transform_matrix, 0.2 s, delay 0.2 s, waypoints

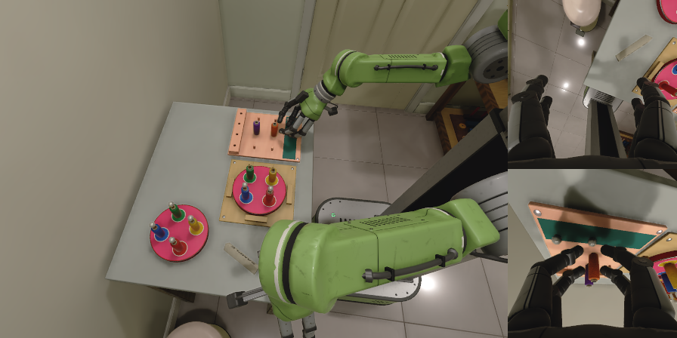R 431 -160 37, 55 11 -83, -20 98 0, 24, tips 18 -20 147, 18 20 147, -18 20 146, -18 -20 146. L 425 330 165, -1 0 -100, 37 -93 0, 126, tips 18 74 147, 18 -74 147, -18 -74 147, -18 74 147. Base. Camera 468 393 696, 6 -51 -86, -99 -11 -1
right matrix: -0.810 -0.198 0.552 0.431 -0.163 0.980 0.112 -0.160 -0.563 0.000 -0.826 0.037; gripper: 0.024; thumb: 0.018 -0.020 0.147; index: 0.018 0.020 0.147; middle: -0.018 0.020 0.146; ring: -0.018 -0.020 0.146
left matrix: 0.930 0.368 -0.006 0.425 0.368 -0.930 0.002 0.330 -0.005 -0.004 -1.000 0.165; gripper: 0.126; thumb: 0.018 0.074 0.147; index: 0.018 -0.074 0.147; middle: -0.018 -0.074 0.147; ring: -0.018 0.074 0.147
base: 0.000 0.000 0.000

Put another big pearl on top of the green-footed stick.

right matrix: -0.813 -0.192 0.549 0.430 -0.153 0.981 0.118 -0.159 -0.561 0.012 -0.827 0.024; gripper: 0.025; middle: -0.018 0.019 0.146
left matrix: 0.934 0.358 -0.002 0.425 0.358 -0.934 -0.002 0.331 -0.002 0.001 -1.000 0.164
